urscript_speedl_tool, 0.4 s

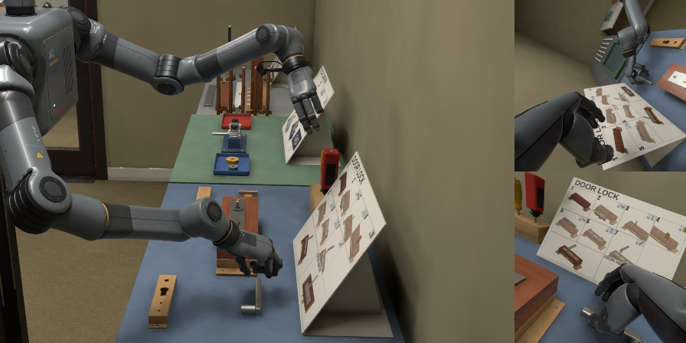R 21 769 1336, 9 95 31, 100 -9 1, 32, tips 17 23 124, 26 71 125, 6 71 125, -13 40 66. L 146 488 1574, 42 91 -2, 1 2 100, 41, tips 17 -18 124, 26 -77 125, 6 -75 125, -13 -40 67. Base. Camera 826, 1 37 93, 100 -3 0

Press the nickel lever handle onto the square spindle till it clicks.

speedl(in_tool([-0.004, 0.004, 0.004, 0.00, 0.02, 0.02]), a=5) # right
rq_move(164) # right
set_thumb([0.000, 0.000, 0.000]) # right
set_index([0.000, 0.000, 0.000]) # right
set_middle([0.000, 0.000, 0.000]) # right
set_ring([0.000, 0.000, 0.000]) # right
speedl(in_tool([0.101, -0.183, -0.100, -0.13, 0.54, -0.43]), a=5) # left
rq_move(149) # left
set_thumb([0.000, 0.004, 0.002]) # left
set_index([-0.001, 0.004, 0.002]) # left
set_middle([0.000, -0.004, 0.003]) # left
set_ring([0.000, 0.000, 0.002]) # left
set_base([0.000, 0.000, 0.000])
